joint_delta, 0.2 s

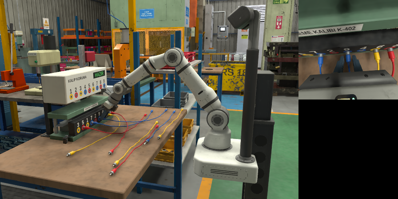R joints 2 32 93 -1 22 2, 748 -28 921, 54 -3 -84, -6 -100 -1, 26. Torso joints 402. Base. Camera 54 1419 1381, 26 -94 -22, -96 -26 -1

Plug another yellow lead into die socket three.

R496460527502513497500 B500500500
